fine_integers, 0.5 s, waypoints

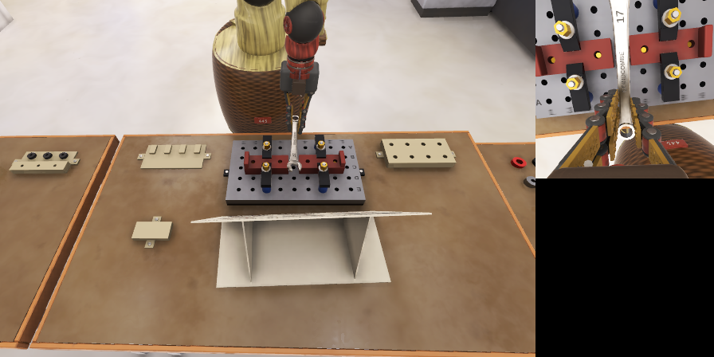R 351 106 138, 6 -3 -100, -7 -100 2, 15. Base. Camera 958 61 709, -59 -4 -81, -2 100 -4
35115,10574,13783,31139,-1026,943,1538,0,0,0

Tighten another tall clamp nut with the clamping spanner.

39808,1817,13611,29646,-9157,1825,28,-5,6,0
